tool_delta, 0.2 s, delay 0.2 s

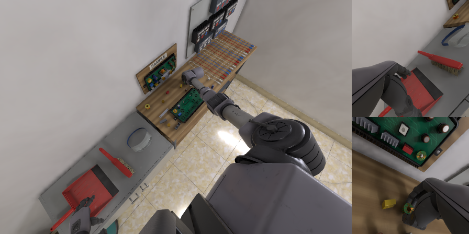R 79 824 643, 0 100 0, -49 0 87, 24, tips 15 26 124, 22 66 126, 5 65 125, -11 40 64, -27 38 58. L -386 691 -212, -9 100 -1, 63 5 -78, 96, tips 15 12 123, 26 -105 124, 5 -106 125, -16 -106 122, -40 -102 103. Base. Camera 1666, 0 93 36, 100 0 0

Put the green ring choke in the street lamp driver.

R478429470500500453485t501517495i499489497m500492497r500500496l500500497 L500500500
